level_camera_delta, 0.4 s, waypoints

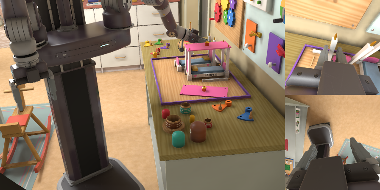R -356 413 826, 0 100 0, -84 0 -54, 94. L 338 535 1681, 91 41 9, 10 0 -99, 24. Base. Camera 667, -3 45 89, 100 7 0

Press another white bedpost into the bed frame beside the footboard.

R500500500 L462473489496500504500 B500500500
